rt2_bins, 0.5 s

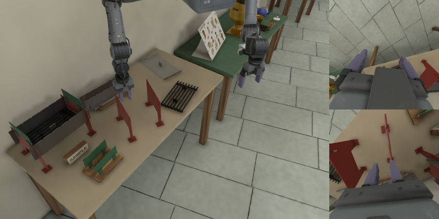R 305 -643 987, 0 1 -100, 7 -100 -1, 32. L 533 -46 1071, 0 0 -100, 0 -100 0, 94. Base. Camera 1345 -858 1937, -65 27 -71, 39 92 -1

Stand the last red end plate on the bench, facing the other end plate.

0 132 111 125 128 128 129 169 128 128 128 128 128 128 0 128 128 128
